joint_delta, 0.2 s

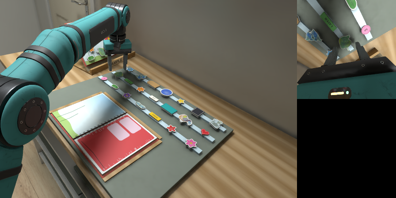R joints -27 35 55 0 90 -34, 888 423 63, 0 0 -100, -88 48 0, 55. Camera 345 -199 492, 64 50 -59, 66 -74 9

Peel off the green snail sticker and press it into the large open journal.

R500501501500498502500
